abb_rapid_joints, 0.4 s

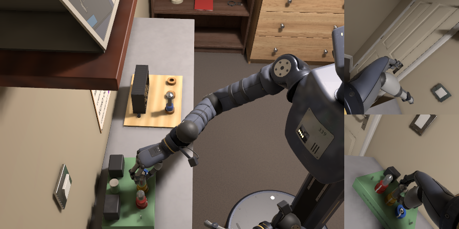R joints 39 27 -37 108 11 -75 40, 628 -142 125, 35 3 -94, 93 5 35, 21, tips 15 33 122, 24 70 126, 7 68 126, -11 43 56, -22 42 51. L joints 20 30 -19 133 -15 -61 125, 570 202 316, 84 -54 -2, -53 -84 -14, 96, tips 15 12 123, 21 -106 124, 4 -106 125, -13 -107 122, -28 -104 102. Torso joints 690. Camera 760 471 1156, -24 -61 -75, -94 35 0
T_ROB_R: MoveAbsJ [38.9,26.7,-36.7,107.8,11.3,-75.0,39.6], vmax, fine, tool0;
T_ROB_R: g_MoveTo 21.2;
T_ROB_R: Set_thumb [15.1,33.0,122.0];
T_ROB_R: Set_index [24.3,70.0,125.9];
T_ROB_R: Set_middle [6.6,68.4,125.7];
T_ROB_R: Set_ring [-10.5,43.3,56.2];
T_ROB_R: Set_little [-21.7,41.9,50.7];
T_ROB_L: MoveAbsJ [20.4,30.4,-18.7,133.2,-15.2,-61.2,124.8], vmax, fine, tool0;
T_ROB_L: g_MoveTo 96.0;
T_ROB_L: Set_thumb [15.0,12.0,123.1];
T_ROB_L: Set_index [21.1,-105.7,124.2];
T_ROB_L: Set_middle [3.9,-106.2,125.3];
T_ROB_L: Set_ring [-12.6,-106.9,121.5];
T_ROB_L: Set_little [-28.2,-104.4,102.2];
Set_torso [690.3];

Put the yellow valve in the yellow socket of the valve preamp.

T_ROB_R: MoveAbsJ [40.9,26.6,-36.8,108.0,13.0,-77.5,39.1], vmax, fine, tool0;
T_ROB_R: g_MoveTo 6.8;
T_ROB_R: Set_thumb [16.9,52.1,115.8];
T_ROB_R: Set_index [22.2,54.4,121.7];
T_ROB_R: Set_middle [6.0,54.1,120.5];
T_ROB_R: Set_ring [-10.6,43.3,55.3];
T_ROB_R: Set_little [-21.3,41.9,50.7];
T_ROB_L: MoveAbsJ [20.5,30.5,-18.7,133.3,-15.0,-61.4,124.7], vmax, fine, tool0;
